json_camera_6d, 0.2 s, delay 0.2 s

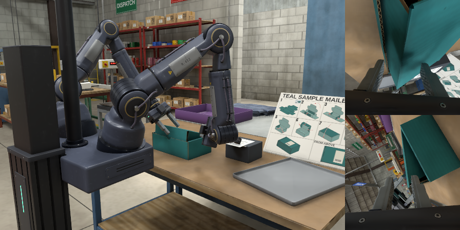R 130 67 1224, -22 2 98, -25 97 -7, 27. L -2 61 1367, 65 75 -14, 67 -48 57, 57. Base. Camera 443, -2 -98 -19
{"right": {"position": [0.130, 0.067, 1.224], "rotation": [0.945, 0.256, 0.205, -0.246, 0.967, -0.075], "gripper": 0.027}, "left": {"position": [-0.002, 0.061, 1.367], "rotation": [-0.363, 0.463, 0.809, 0.666, -0.478, 0.572], "gripper": 0.057}, "base": [0.000, 0.000, 0.000]}

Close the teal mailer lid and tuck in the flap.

{"right": {"position": [0.213, 0.101, 1.171], "rotation": [0.961, 0.276, -0.012, -0.275, 0.956, -0.102], "gripper": 0.030}, "left": {"position": [-0.014, 0.083, 1.370], "rotation": [-0.364, 0.462, 0.809, 0.667, -0.477, 0.573], "gripper": 0.066}, "base": [0.000, 0.000, 0.000]}
